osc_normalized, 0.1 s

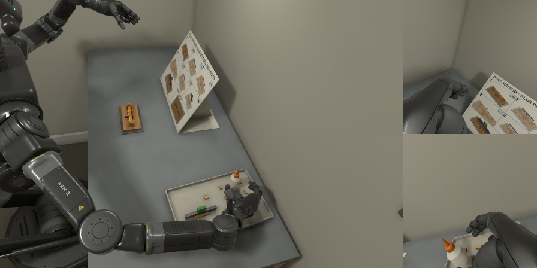R 589 -540 74, 38 81 -44, 91 -42 0, 64, tips 15 7 124, 24 86 125, 6 87 125, -10 40 66, -21 39 60. L 542 227 330, 46 -64 -61, -78 -63 7, 96, tips 15 12 123, 21 -106 124, 4 -106 125, -13 -107 122, -28 -104 102. Base. Camera 151 -847 818, 44 55 -71, 84 -54 9

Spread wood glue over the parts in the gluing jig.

[0.000, 0.000, 0.000, 0.000, 0.000, 0.000, -0.34, 0.000, 0.000, 0.000, 0.000, 0.000, 0.000, 0.000, 0.000, 0.000, 0.000, 0.000, 0.000, 0.000, 0.000, 0.000, 0.000, 0.000, 0.000, 0.000, 0.000, 0.000, -1.00, 0.000, 0.000, 0.000, 0.000, 0.000, 0.000, 0.000, 0.000, 0.000, 0.000, 0.000, 0.000, 0.000, 0.000, 0.000, 0.000, 0.000, 0.000]
